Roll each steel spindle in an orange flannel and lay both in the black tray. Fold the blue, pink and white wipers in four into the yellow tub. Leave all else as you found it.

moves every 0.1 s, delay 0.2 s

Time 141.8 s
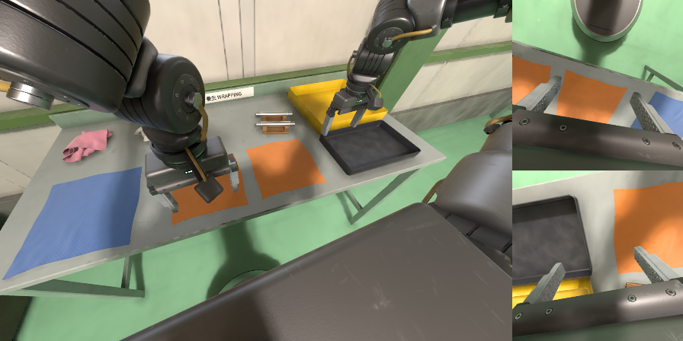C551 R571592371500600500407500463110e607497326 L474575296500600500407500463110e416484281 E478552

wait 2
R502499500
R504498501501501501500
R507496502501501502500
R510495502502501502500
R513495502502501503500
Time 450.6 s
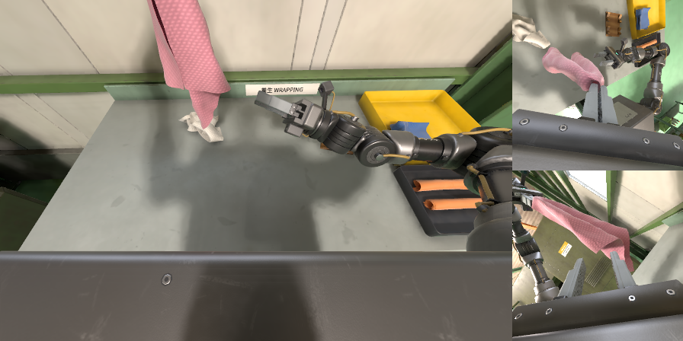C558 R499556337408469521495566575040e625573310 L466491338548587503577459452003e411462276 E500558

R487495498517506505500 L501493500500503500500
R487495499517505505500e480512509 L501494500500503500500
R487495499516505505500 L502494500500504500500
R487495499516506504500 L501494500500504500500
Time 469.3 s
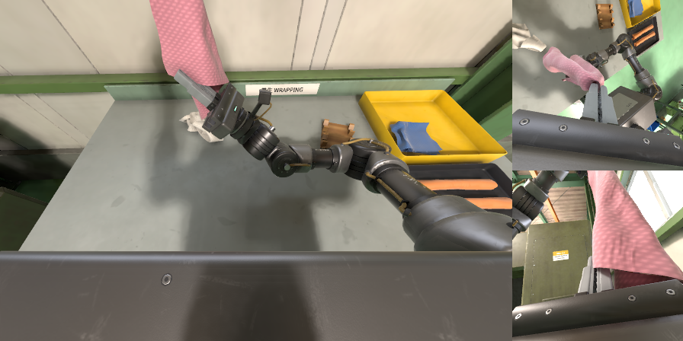C558 R464540333430430514519500598002e575595323 L467484338548588497570460441002e422460275 E500558

hold
hold
hold
hold
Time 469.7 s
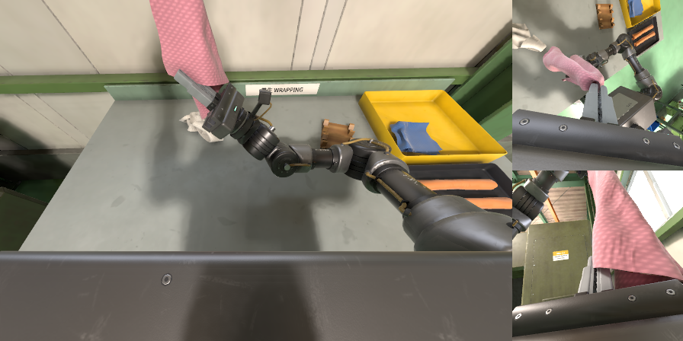C558 R464540333430430514519500598002e575595323 L467484338548588497570460441002e422460275 E500558

R505498500499500498500 L500500502
R509496500497499495500 L501500504500499501500
R513496499496499493500 L502501505500498502500
R514497499496499493500 L502502505500497502500
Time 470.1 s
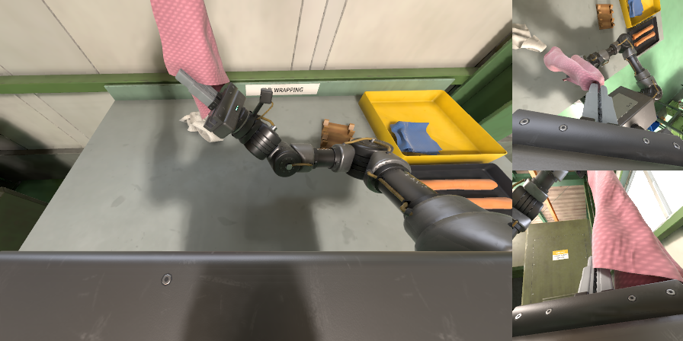C558 R466540333429431515519501598002e576594323 L467484339548588497570460441002e422460275 E500558

R514498499496498492500 L501503505499497502500
R513498499495498491500e527477504 L500504505499497502500
R514499500495498491500e528475503 L501505505500497502500
R516500500494498491500 L501505504500497502500
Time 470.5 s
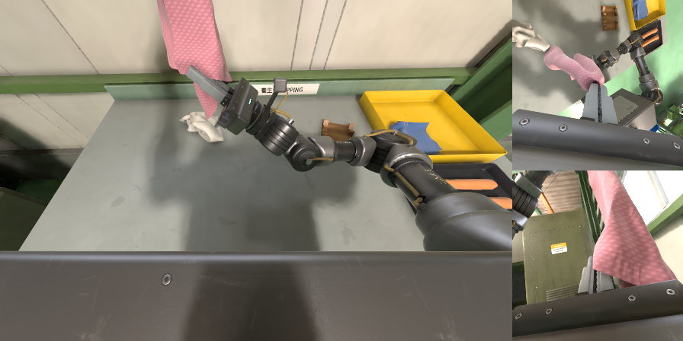C558 R471539333421441517517505598002e586588324 L468485341545589498574461444002e425460276 E500558

R516500500494498490500 L502506504499497503500
R516500500494498489500 L502507504499496503500
R517500501494498489500 L502507504500496503500
R517501501493498489500 L501508503500497503500
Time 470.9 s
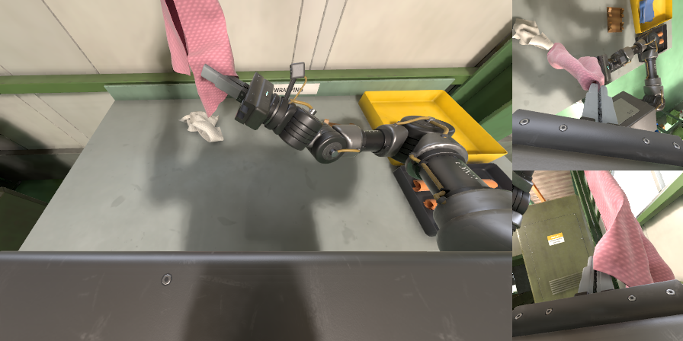C558 R477539333414454519516511598002e598578325 L469487343542591499578463448002e427460277 E500558

R517501500493497488500 L502509502499496503500
R517502500493497487500 L502509502499496503500
R518502500493497487500 L502510502499496503500
R518502500493497487500 L502512501499496503500
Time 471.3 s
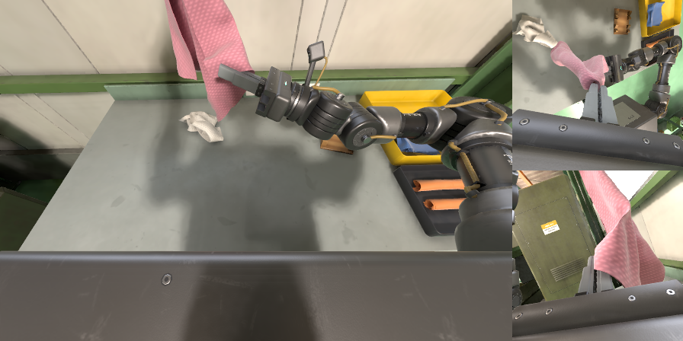C558 R485539333407470520515518597002e611564322 L469491344538592500582466453002e429460278 E500558

R518503500493497487500e523460484 L502512500499495504500
R518503499492498487500e522459483 L502513500499495504500
R518503499492498486500e517464483 L503513500499496504500
R518503499492497486500e515468483 L503514499500496503500
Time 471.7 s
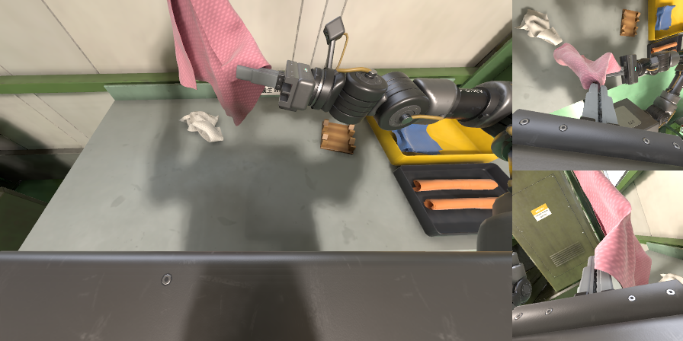C558 R492540333402490518515525596002e622547316 L470496345534594501586470459002e430460278 E500558

R518504500492497486500e513469483 L503515498500495503500
R517504499492497486500 L502516497499495503500
R517503499492497486500 L502516496499495504500
R518504498492497486500 L503516496499495504500
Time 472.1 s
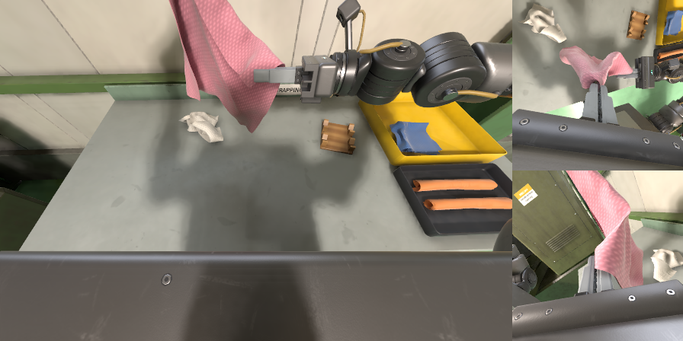C558 R500542333402512514517533593002e629534309 L472502344529596503590474465002e429461279 E500558

R518504498492498486500 L503517495499495504500
R517504498492498485500 L503518495499496503500e493505510
R516504498492497485500 L503518494499496503500
R516504497492497486500 L502518493499495503500
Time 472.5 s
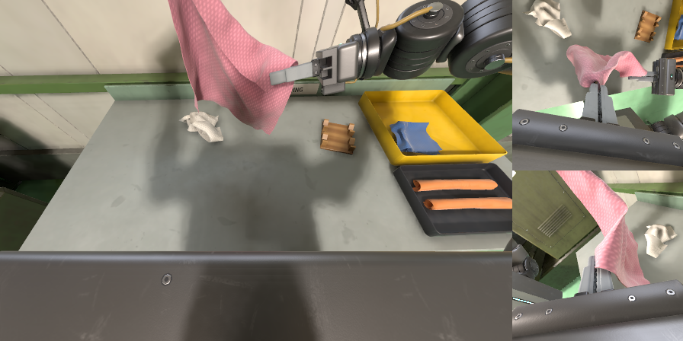C558 R508544332406532508521540589002e632524303 L473509342524597503593478472002e426462281 E500558

R516504497492497486500 L503518492499495504500
R516504496492498486500 L504518491499495504500
R515504496492498486500 L504519491499496504500
R514504496492497487500 L503519491499496503500
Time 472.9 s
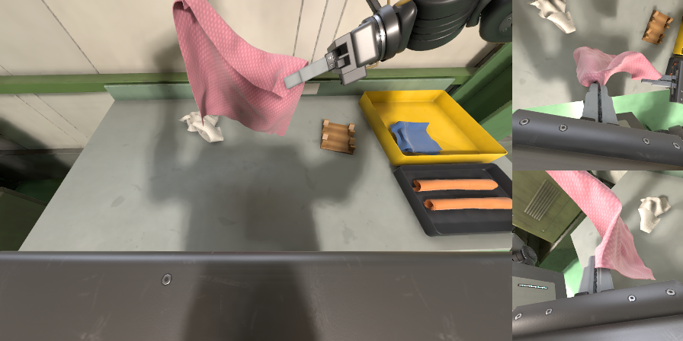C558 R515545331414551499526545585002e632516300 L474517339519598503596483478002e422464285 E500558

R514504496492497487500 L503519490499495503500
R513503496493498487500e489480498 L503519489499495503500e493503504
R513503495493498487500e487479499 L503519488499496503500e495501500
R513503494493497487500 L504519487499496503500e496501501
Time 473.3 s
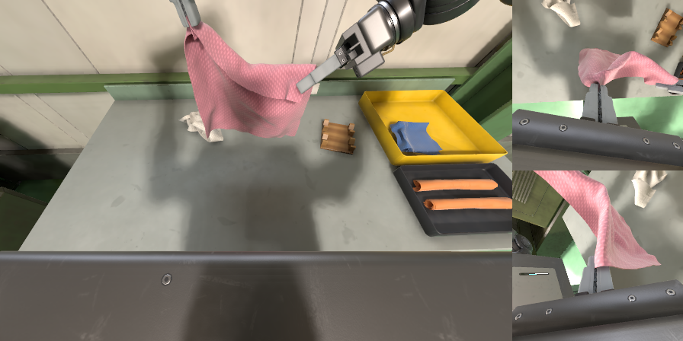C558 R521547329425566490532549581002e629510300 L476525335514599503598487485002e420466288 E500558

R512503495493498488500 L503518487499496503500
R511503495493498488500 L503518487499496503500
R510503495493498489500 L503518488499496503500
R509502495494498489500 L504517487499496503500
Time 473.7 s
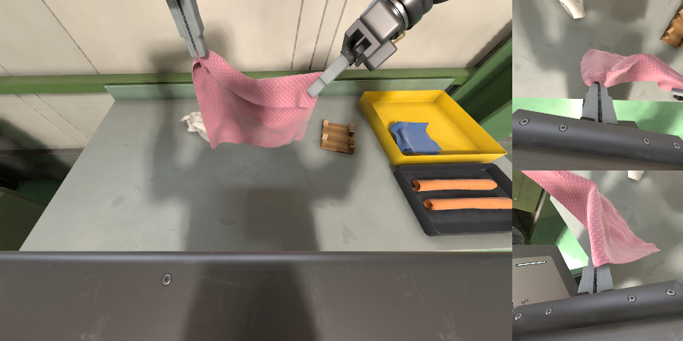C558 R526548327439576481539551577002e624502300 L477533330509600502599491491002e418467289 E500558

R508502494494498489500 L504517486499497502500
R508502494494498490500 L503516486499497502500
R507502492495498491500 L502515487499497502500
R507502489495498491500 L503515487499497502500
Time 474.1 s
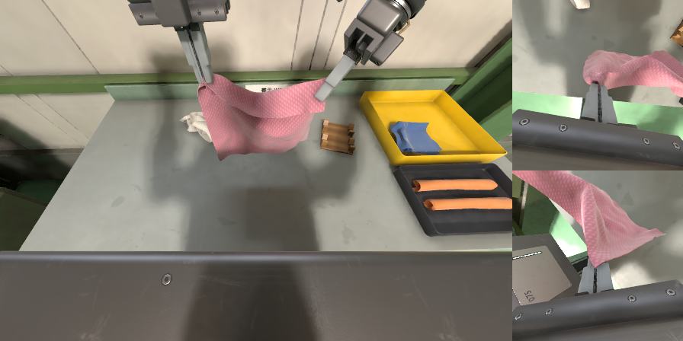C558 R530549325452583471544551573002e617496301 L479541325505600502600495496002e417469292 E500558

R507502488495498491500 L503514487499497502500
R507501488495498492500 L503513487499497502500
R506501489496499493500 L503512487499498502500
R505502490497499494500 L502511488499498502500
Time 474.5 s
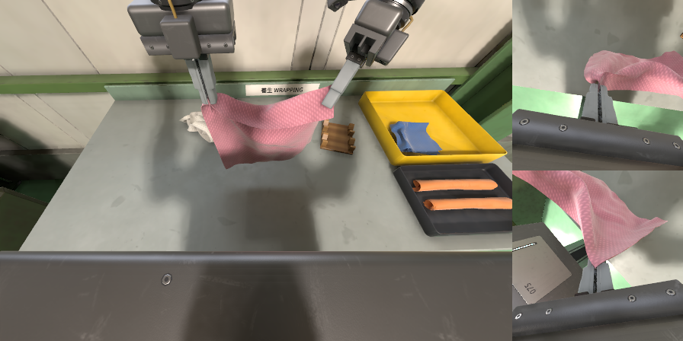C558 R533550320463586464549551571002e612491301 L480547319502600501600498500002e417471295 E500558

R504501493498499496500 L501506493
R502500497499500498500
L500500500
hold
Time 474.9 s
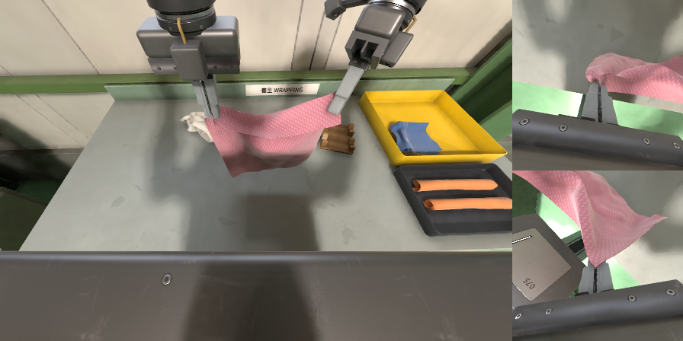C558 R535551317470587460551550570002e609488300 L481551316500600500600500503002e418472297 E500558

hold
hold
hold
hold
